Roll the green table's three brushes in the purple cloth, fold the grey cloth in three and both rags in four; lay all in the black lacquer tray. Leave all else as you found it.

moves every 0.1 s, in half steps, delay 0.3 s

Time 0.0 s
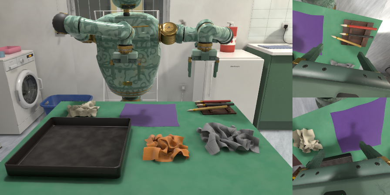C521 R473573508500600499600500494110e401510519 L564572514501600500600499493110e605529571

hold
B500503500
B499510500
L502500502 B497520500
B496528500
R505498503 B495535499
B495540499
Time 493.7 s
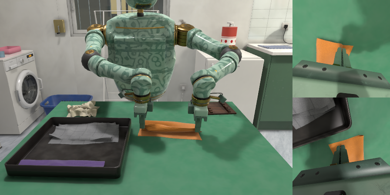C521 R493612459502599513512487598002e436548497 L549612451501599513487513402002e591545501

hold
hold
hold
hold
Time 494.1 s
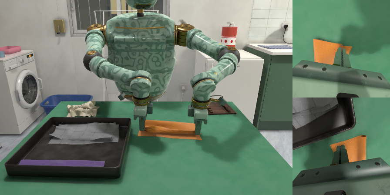C521 R493613458502599514512486598002e438549498 L549614450501599514487514402002e590546500

hold
L498498500
hold
L500498502
L500498502
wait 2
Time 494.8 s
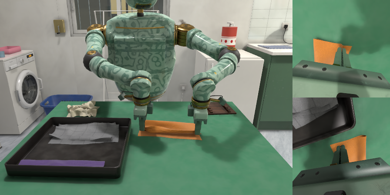C521 R493613458502599514512486598002e438549498 L549614450502599514487514402002e589546500

R500500498498500500510 L500500500500500500510
R499500496498500500511 L500500498498500500511
R499502496496500501500 L499502496
R497502496494500501507 L499502496498500500506
R497502496494500501500 L497502494496500501500
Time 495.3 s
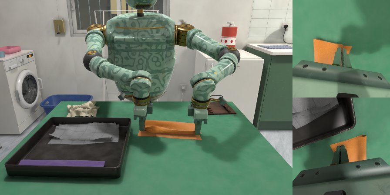C521 R493613458502599513512487598004e438549498 L549614450501599514487514402012e590546500

R497502494496500501506 L497500494496500501507
R499500494496500501500 L499500494
R499500494496500501500 L499502494
R499500494496500501500 L499500494
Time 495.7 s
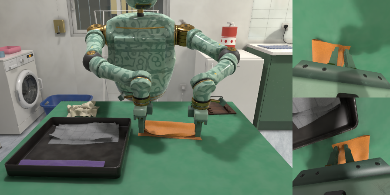C521 R492613457501600510512490599020e437549498 L549614449501599512487512401019e589546500

R499500492496500501497 L499498494498500498497
R498498490496500501500 L501498492
R498498490496500501500 L500500490500500500500
R499498492 L500498490
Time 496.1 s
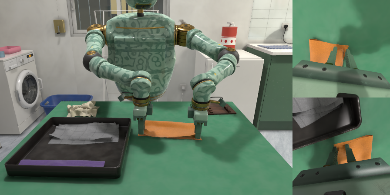C521 R492614455501600507512493599026e437549498 L548615447501599511487511401026e588547500

R499498492496500499500 L499498492
R498496490 L498498490498500500500
R498496488496500501500 L498496490496500501500
R500494488496500501500 L498494490494500501500
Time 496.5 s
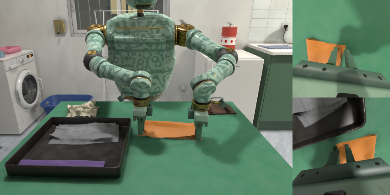C521 R492614453500600505512495599023e438549498 L548614445501599511487511401023e587547499

R500494490494500501500 L498492490494500501500e502490500
R499492492494500501500 L498492490492500501500
R499490496494500501500 L499490494492500499500
R502484500494500501500 L498484500492500501500
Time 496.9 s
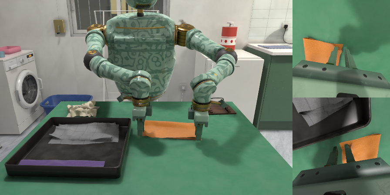C521 R491613450500600502513498599023e438548498 L548614443501600508487508401023e586547498

R503476504492500501503 L499474504490500502503
R502466510492500501500 L499466508490500502500
R502460512492500499500 L500460510490500502500
R504458511490500500500 L500456512490500502500
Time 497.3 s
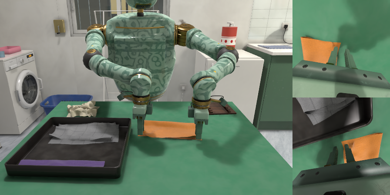C521 R492611449499600497512503599023e437547497 L548612441500600503487503401023e588545499

R504458511492500501504 L498458513490500502504
R504464511494500501500 L498464511492500501500
R504474510494500501500 L499472506494500501500
R501484504 L501484504
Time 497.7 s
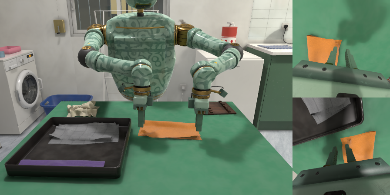C521 R492603451499599490512510599026e432543496 L548603443499600494487494401026e594541502

hold
hold
R500500502
R502500502500502500503 L500498502
